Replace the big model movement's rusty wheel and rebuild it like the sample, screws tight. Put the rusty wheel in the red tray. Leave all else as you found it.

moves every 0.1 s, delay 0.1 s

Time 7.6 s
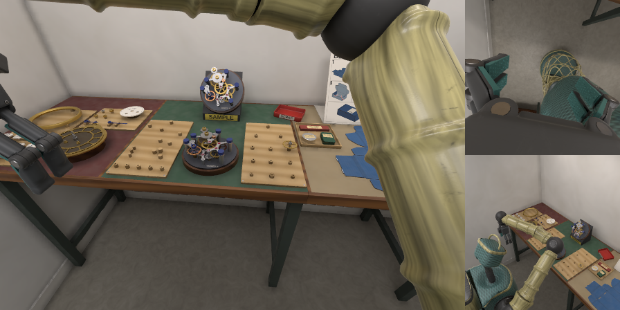C537 R428546300499600500599501483112e544504330

hold
B502500506
B508500520
B515500538
R498501502 B520501552
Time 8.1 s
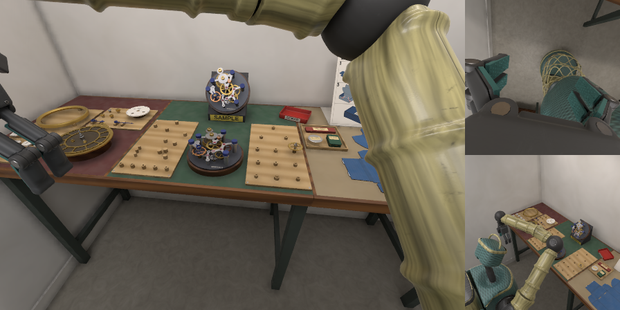C537 R428546300499600500599501483112e545504329

B523501560
R499500499 B524501558
B521501552
B516501540
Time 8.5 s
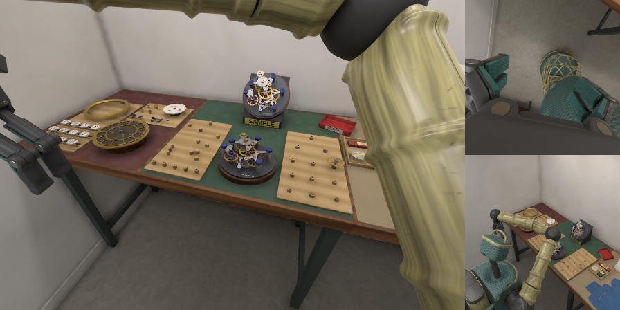C537 R428546300499600500599501483112e543504329

B509500522
hold
R502499499
hold
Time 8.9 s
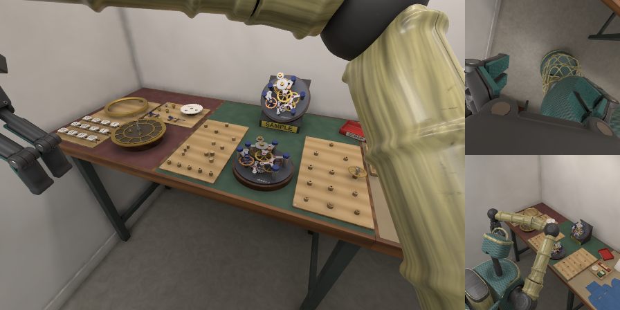C537 R428546300499600500599501483112e543504330

hold
hold
hold
hold
R499500501
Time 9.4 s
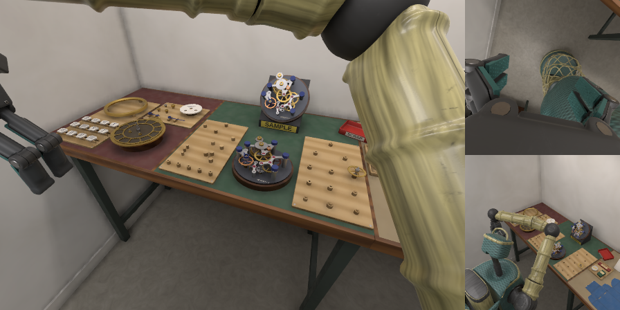C537 R428546300499600500599501483112e544504330

R498500502501501501500
R496501503502502503500
R494501505502503504500
R491501507503504505500
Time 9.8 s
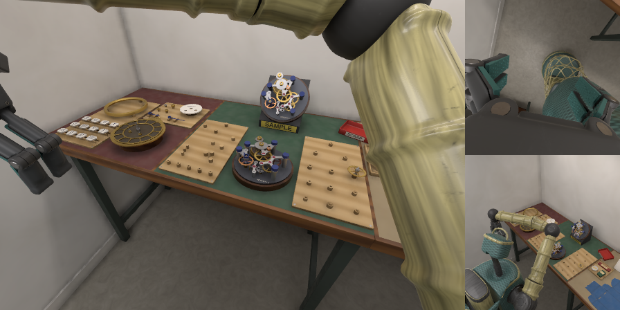C537 R427546301496600502598504481112e544503330

R489501509504505507500
R487501510505506509500
R486499512505506510500e507493496
R484498514506507511500
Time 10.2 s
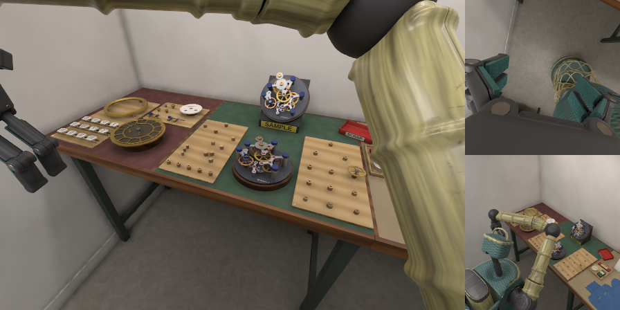C537 R421547305486599508595516474112e545503329

R482497516507507513500
R481496518507507515500e509495496
R481493519506506516500e510493495
R480490518507506517500e510492495
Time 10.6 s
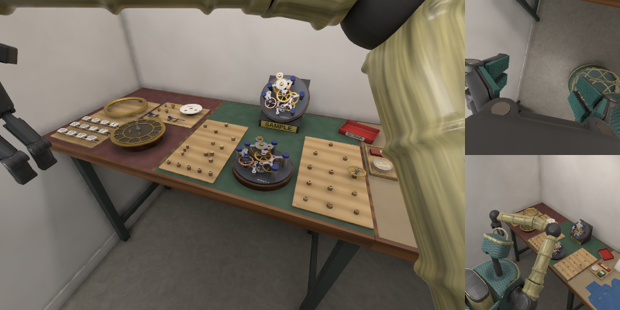C537 R412544314466592521585539466112e549499327

R478487517507505518500e510492494
R478485517507504519500e511492494
R480482516507503520500e512492494
R480479514506501521500e513491493
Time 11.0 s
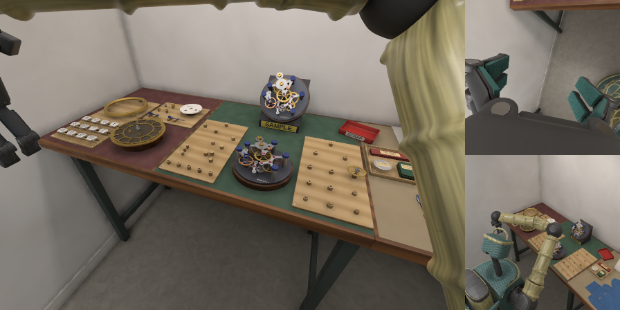C537 R403538321445577532569564466112e553495324

R481476510506499521500e513491492
R483474508506498521500e513491492
R485474504505495520500e514491492
R488473501505493520500e515491492
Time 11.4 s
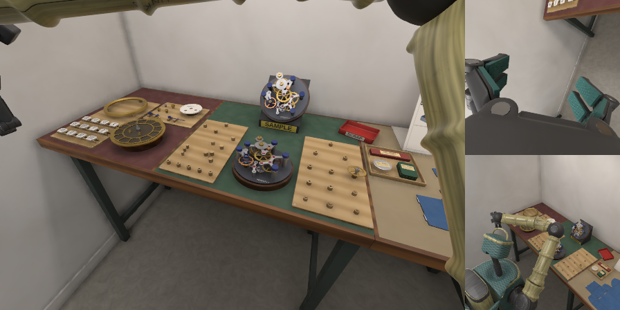C537 R395528325424554535547584474112e558491321

R492473498505491519500e517492492
R497475496505489517500e518492491
R502476496506487515500e521492490
R508480496506486512500e522493491
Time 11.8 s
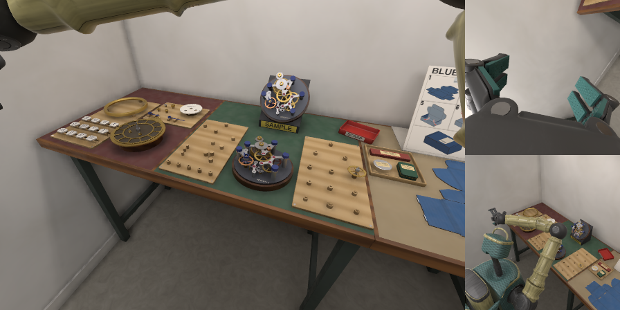C537 R394516323408530525527595487112e566487316

R514486497506486509500e524494491
R518492498506486506500e525495491
R523498499506485503500e525496490
R527504500506485499500
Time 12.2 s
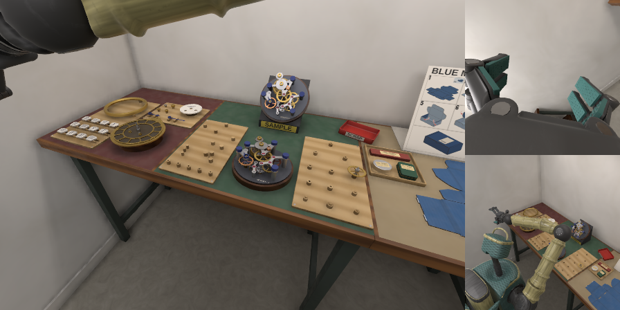C537 R400512322402519510519598499112e574485313

R531511500505486496500
R534516501505487493500e524496488
R538522502505488490500e524496487
R541527504504489487500e523496486
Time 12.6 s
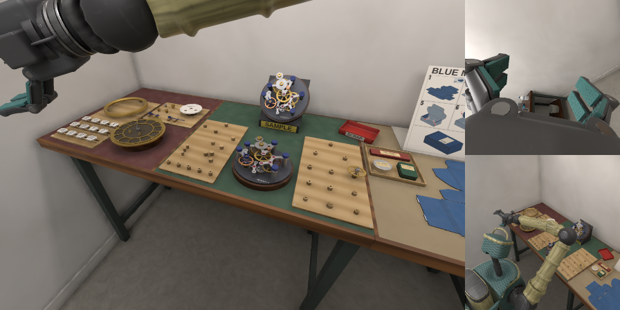C537 R416520323405528490527595513112e588484307

R544530505504491485500e522496486
R548533508504492483500e522496485
R551535510503493481500e520497486
R553536513502495480500e519497486
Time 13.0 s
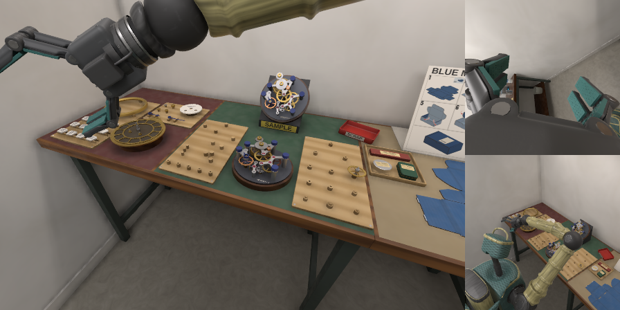C537 R437534326416551481547585523112e598483302

R555535515502498479500e518497486
R557533516503499479500e518498486
R558531517503500478500e517498486
R559529518503502478500e515498487
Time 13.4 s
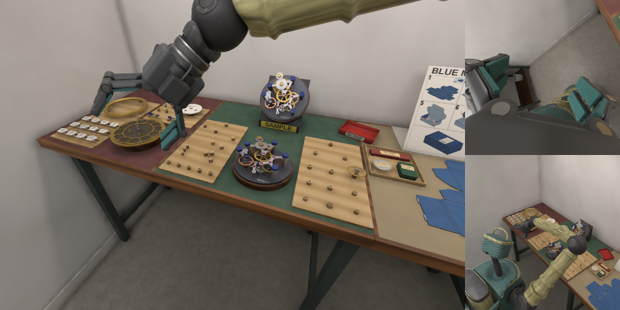C537 R459547332433572482567570527112e606483298

R558526518503503479500e515499487
R557523517502504480500e513499488
R556520517502505480500e512499489
R554517516503505481500e511499490
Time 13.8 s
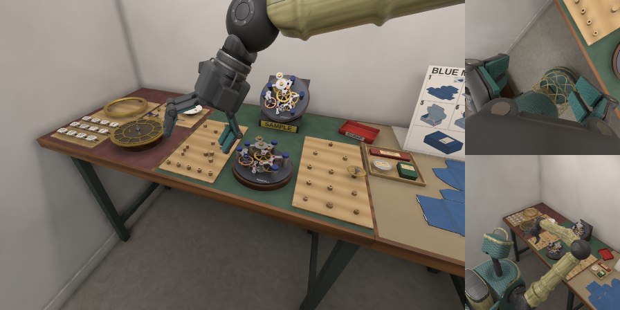C537 R485559340456589487585546524112e613484293

R551514515503505483500e510499490
R547512513503506484500e509499491
R543509512503506485500e508500492
R538507511503505487500e506500493
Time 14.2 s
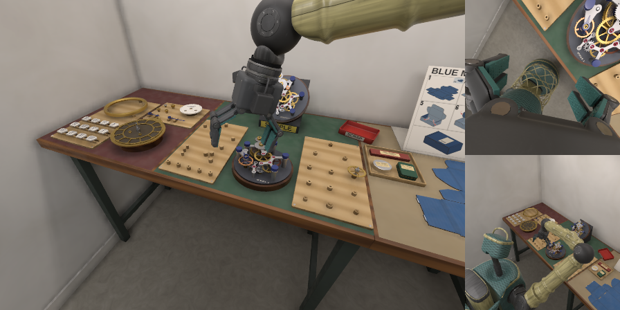C537 R509566347480598495596520517112e620485288

R534505509502505488500e505499493
R529503507502505490500e504500495
R524502506502504492500e504500496
R519502505502503493500e503500497
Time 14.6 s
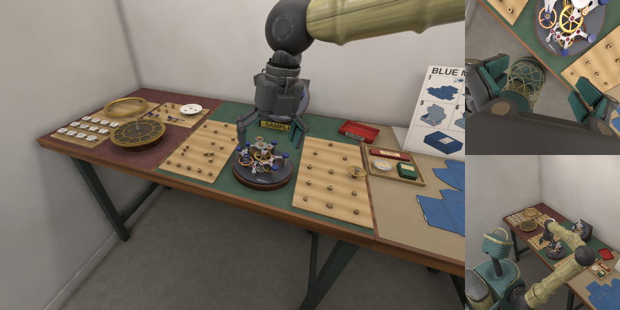C537 R523567350495600499599505510112e624485285

R514501504501502495500e501499498
R508500502501501497500e500499498
R504500501
hold
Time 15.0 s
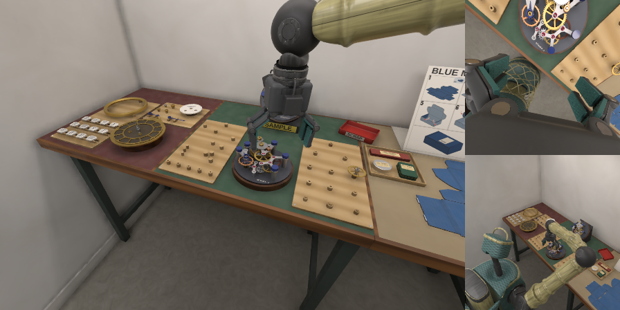C537 R527568351500600500600500508112e624485285

hold
hold
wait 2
R499499500
hold
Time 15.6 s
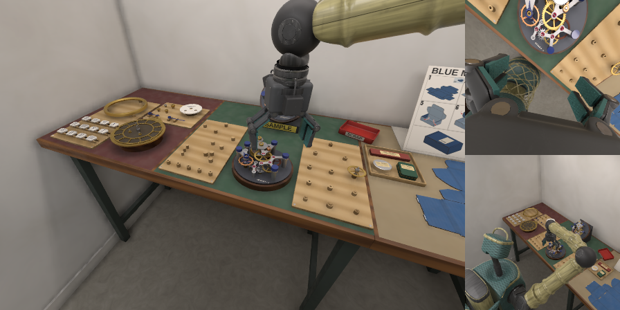C537 R527568351500600500600500508112e624485284

hold
R499500500
hold
R500500501500500500489
R502501505
R506503510500501500462
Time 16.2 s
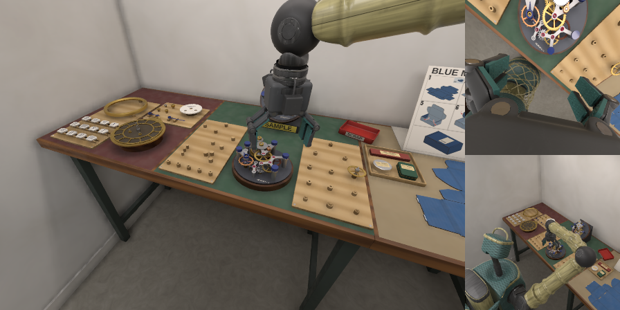C537 R527568352500600500600500508110e624485285

R511507520
R516510529500500499460e503512513
R520516536500500499464e504516518
R522521540500501500461e504517519
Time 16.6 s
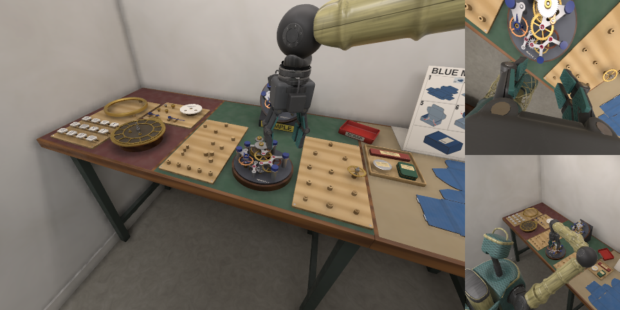C537 R534572364500600500600500507039e625490290

R519526533e503516518
R513530522e502514515
R506525511e500510511
R502518504e500506506
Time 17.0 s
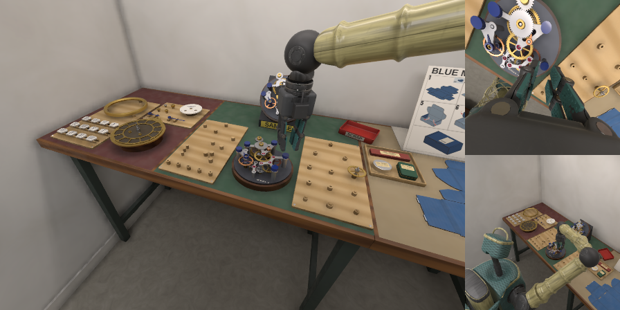C537 R540583374500600499600500506024e626495296

R500509500e500503503
hold
R499500500
hold
hold
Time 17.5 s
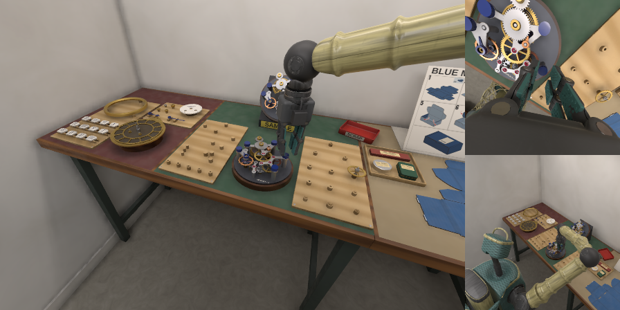C537 R540586375500600500600500506024e626497297

R500504500
R500509501
R499512501
R499512500
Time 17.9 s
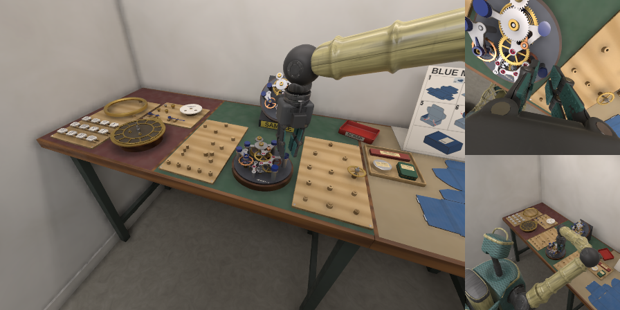C537 R540590375500600500600500506024e626498299

R500508499
R500503500500500500476
hold
hold
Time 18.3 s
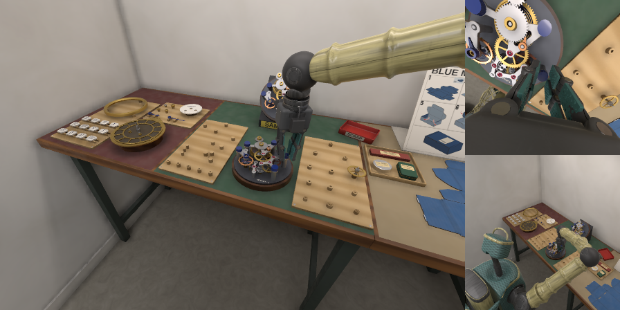C537 R540592375500600500600500506016e626498299

hold
R499500500500497500500
R499500500500479500500e508511504
R499500500500458500500
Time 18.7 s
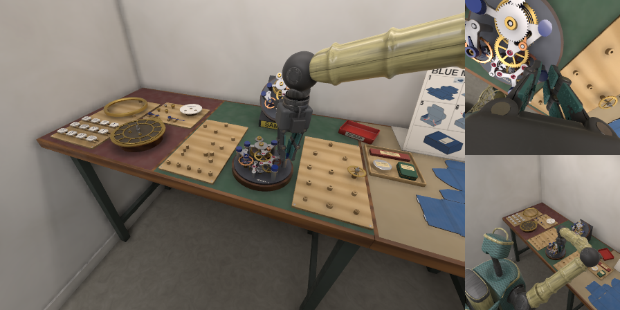C537 R541592375500600500598500519016e627500300

R499500500499447500500e515524509
R499500500499447500500
R499500500499465501500
hold
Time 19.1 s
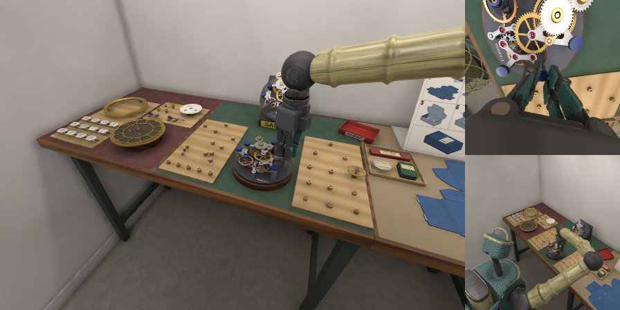C537 R540592375501600500565499576016e632508303

hold
hold
R499500500500500500510
R499500500500500500507
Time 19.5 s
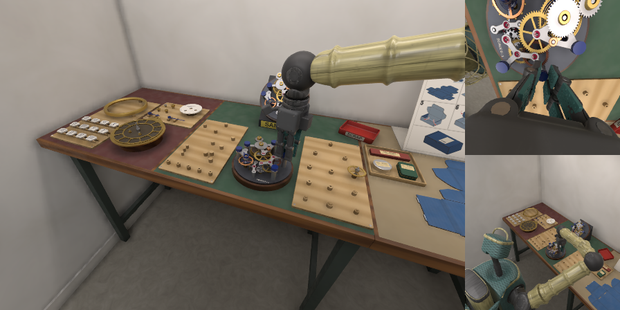C537 R540592375501600500563499578019e632508303

hold
hold
R499500499e503504501
R497500496
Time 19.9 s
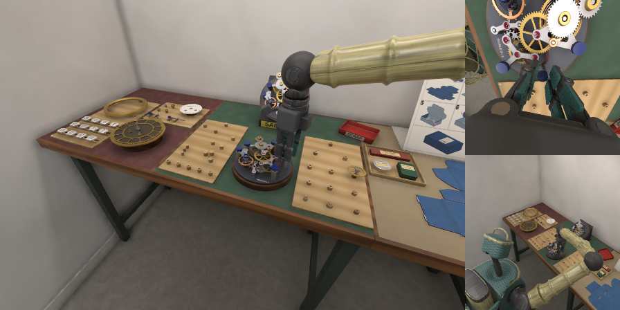C537 R540592375501600500563499577023e632508303

R493500498
R486500506
R484499512
R492500512
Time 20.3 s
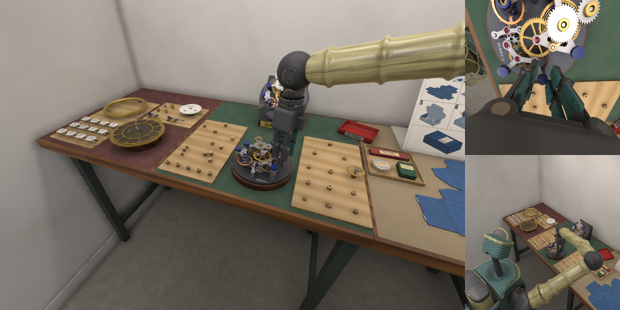C537 R537592377501600500563499577024e628508306

R504500505
R515499495500500501500
R520499488e520505485
R521499486
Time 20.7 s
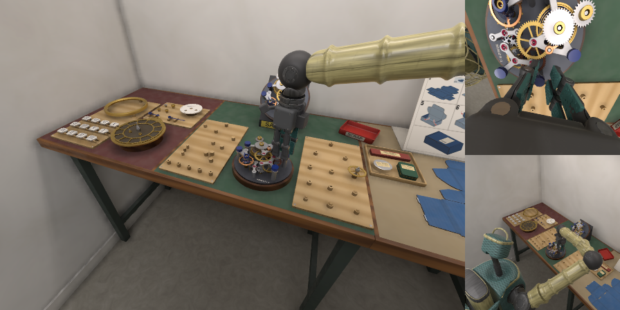C537 R541592376500600500563500577023e633509303

R516499487
R505499488
R493500494
R485500504
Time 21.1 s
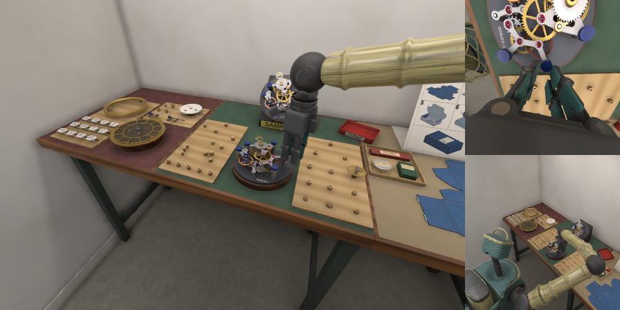C537 R544592372500600500563500577024e636509299

R479500511e484499516
R476500513e483502519
R482500513e485501516
R492500511e493503509
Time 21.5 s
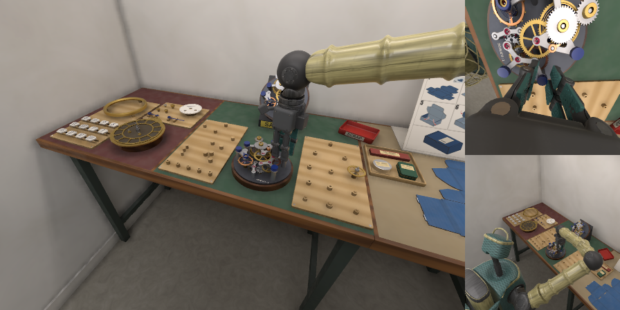C537 R537592377501600500563499577024e629508306

R504500505
R514500496
R520499488
R522499486
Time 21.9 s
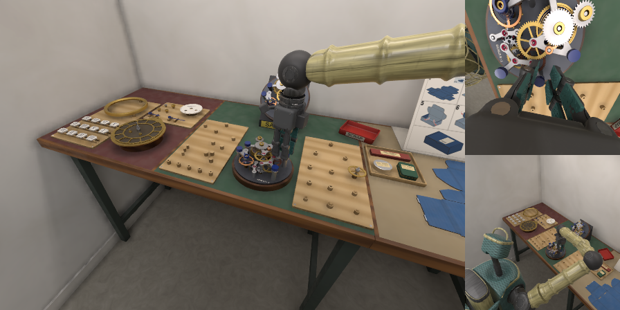C537 R540592377500600500563500577024e631509305

R516499487
R505500488
R493500494e498499501
R484499504e490500510
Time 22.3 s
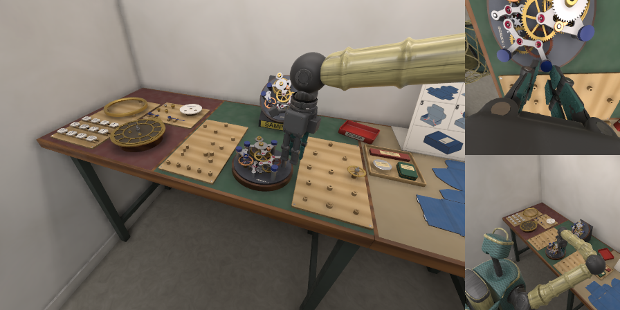C537 R544592372500600500563500577024e636509299

R479499511
R477499513
R481499513
R492499511
